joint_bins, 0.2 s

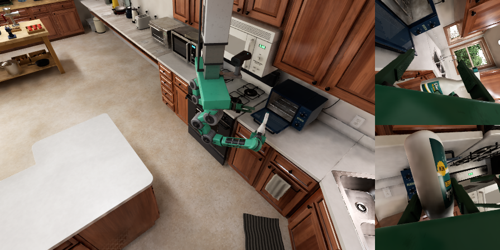R joints 35 -44 67 92 114 -125 -23, 404 -250 162, 52 77 -38, -83 56 0, 57. L joints -57 -47 45 120 105 59 87, 374 -51 240, 96 -27 -5, -12 -58 81, 104. Torso joints 393. Base. Camera -263 -1297 1394, 5 69 -72, 100 -7 0

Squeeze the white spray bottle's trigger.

128 128 128 128 128 128 128 108 128 128 128 128 128 128 128 255 128 128 128 128
